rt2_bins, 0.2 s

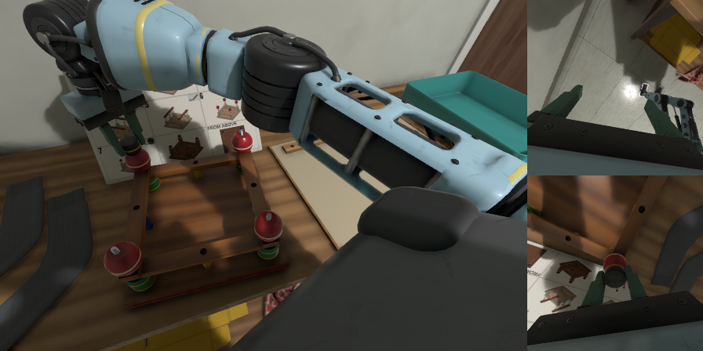R 657 -77 157, 0 0 -100, -25 97 0, 35. L 303 548 156, 0 0 -100, 0 -100 0, 110. Base. Head -39 47. Camera 190 -50 469, 53 -43 -73, -63 -78 0

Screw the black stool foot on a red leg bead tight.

0 128 128 128 128 128 48 255 128 128 128 128 128 128 0 128 128 128 128 128
